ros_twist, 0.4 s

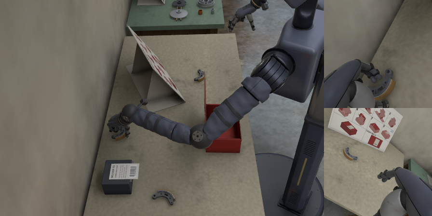R 419 -329 203, 0 0 -100, 87 50 0, 96, tips 15 -12 123, 24 106 124, 6 106 125, -10 40 67, -21 39 59. L 628 455 26, -1 -1 -100, -100 9 1, 46, tips 15 -16 124, 24 -77 125, 6 -78 125, -10 -40 66, -21 -39 59. Base. Camera -235 1246 1251, 45 -57 -69, -82 -56 -7

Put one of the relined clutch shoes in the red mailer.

right_twist: {linear: {x: 0.000, y: 0.000, z: 0.000}, angular: {x: 0.00, y: 0.00, z: 0.00}}
right_gripper: {position: 0.096}
right_thumb: {thumb_x: 0.000, thumb_y: 0.000, thumb_z: 0.000}
right_index: {index_x: 0.000, index_y: 0.000, index_z: 0.000}
right_middle: {middle_x: 0.000, middle_y: 0.000, middle_z: 0.000}
right_ring: {ring_x: 0.000, ring_y: 0.000, ring_z: 0.000}
right_little: {little_x: 0.000, little_y: 0.000, little_z: 0.000}
left_twist: {linear: {x: 0.001, y: 0.001, z: -0.018}, angular: {x: 0.00, y: 0.00, z: 0.00}}
left_gripper: {position: 0.044}
left_thumb: {thumb_x: 0.000, thumb_y: -0.005, thumb_z: 0.000}
left_index: {index_x: 0.000, index_y: 0.006, index_z: 0.000}
left_middle: {middle_x: 0.000, middle_y: 0.005, middle_z: 0.000}
left_ring: {ring_x: 0.000, ring_y: 0.000, ring_z: 0.000}
left_little: {little_x: 0.000, little_y: 0.000, little_z: 0.000}
cmd_vel: {linear: {x: 0.000, y: 0.000}, angular: {z: 0.000}}
